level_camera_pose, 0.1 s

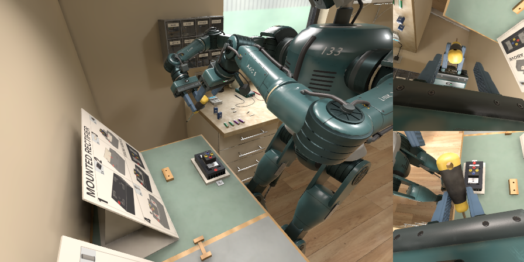R -11 326 688, 45 69 -56, -78 0 -62, 31. L 24 254 634, -40 78 49, -78 -1 -62, 63. Base. Camera 528, -3 54 84, 100 5 0
R497582422545569444422500438031 L506564408460578549422499438063 B500500500

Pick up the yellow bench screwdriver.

R497581422545568443421501439023 L504568412460577550422499438063
